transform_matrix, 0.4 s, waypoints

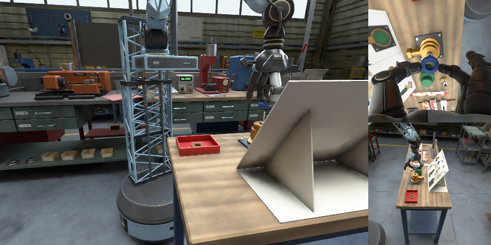R 751 76 166, 1 -1 -100, -80 61 -1, 36, tips 0 -30 159, 30 95 176, 0 29 161, -30 95 176. Camera 1103 -518 287, -78 55 -29, 57 82 0
matrix: -0.606 -0.796 0.009 0.751 -0.796 0.606 -0.006 0.076 -0.001 -0.011 -1.000 0.166; gripper: 0.036; thumb: 0.000 -0.030 0.159; index: 0.030 0.095 0.176; middle: 0.000 0.029 0.161; ring: -0.030 0.095 0.176

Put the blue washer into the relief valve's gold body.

matrix: -0.606 -0.795 0.010 0.751 -0.795 0.606 -0.005 0.075 -0.002 -0.011 -1.000 0.154; gripper: 0.021; thumb: 0.000 -0.024 0.156; middle: 0.000 0.021 0.157; ring: -0.030 0.096 0.176
